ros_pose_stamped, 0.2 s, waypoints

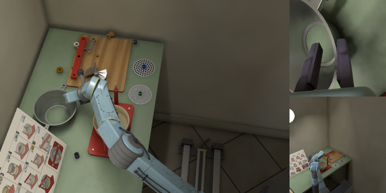R 688 -446 75, 61 -19 -77, -66 -66 -37, 23. Base. Camera 320 416 1473, 4 -55 -84, -99 -14 4
pose: {position: {x: 0.6880, y: -0.4458, z: 0.0748}, orientation: {x: -0.845, y: 0.411, z: -0.338, w: 0.053}}
gripper: {position: 0.0227}
base: {forward: 0.0000, left: 0.0000, turn_left: 0.000}

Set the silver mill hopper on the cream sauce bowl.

pose: {position: {x: 0.6909, y: -0.4428, z: 0.0692}, orientation: {x: -0.845, y: 0.411, z: -0.338, w: 0.053}}
gripper: {position: 0.0129}
